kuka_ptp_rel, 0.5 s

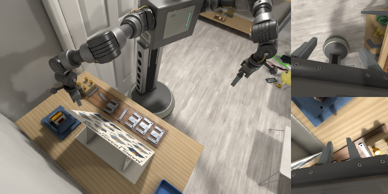R joints 115 45 103 100 57 11 33, 178 -717 106, 0 -1 -100, -100 0 0, 36. L joints 118 -2 -121 63 -75 39 152, 612 71 279, 0 0 -100, 0 -100 0, 110. Torso joints 744. Base. Camera 785 -710 901, -45 36 -82, 54 84 7

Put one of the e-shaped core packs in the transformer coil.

R: PTP_REL {A1 -0.14, A2 -14.27, A3 8.27, A4 13.82, A5 -5.77, A6 -5.65, A7 27.45}
L: PTP_REL {A1 -0.02, A2 -0.01, A3 -0.03, A4 -0.05, A5 0.01, A6 0.03, A7 -0.04}
